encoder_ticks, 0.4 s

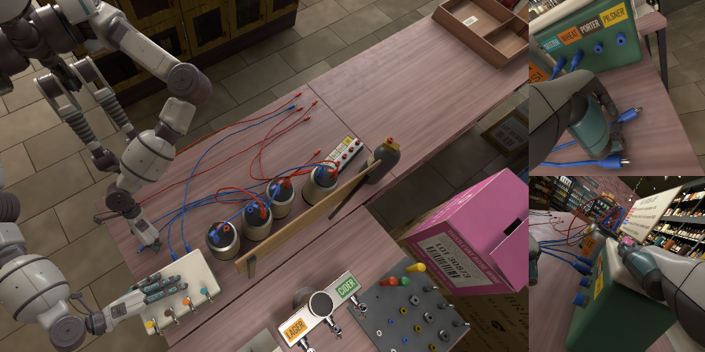R joints 104 20 -71 32 136 -67 -84, 980 -96 110, 9 46 -89, 21 86 46, 33, tips 64 131 91, 38 178 119, 6 190 125. L joints 120 21 -116 99 45 -66 114, 772 -52 -1, 4 -14 -99, -97 -25 0, 3, tips 24 -40 133, 27 -73 136, 9 -54 93. Torso joints 413. Base. Camera 1188 134 1184, -30 27 -91, 58 81 4
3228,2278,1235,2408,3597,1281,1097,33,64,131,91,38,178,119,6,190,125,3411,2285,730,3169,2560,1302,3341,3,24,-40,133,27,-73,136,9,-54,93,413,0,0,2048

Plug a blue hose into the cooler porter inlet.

3212,2262,1244,2374,3599,1278,1046,18,67,129,92,37,175,123,7,181,135,3429,2286,732,3170,2583,1301,3328,0,24,-46,133,27,-65,136,9,-54,93,409,0,0,2048
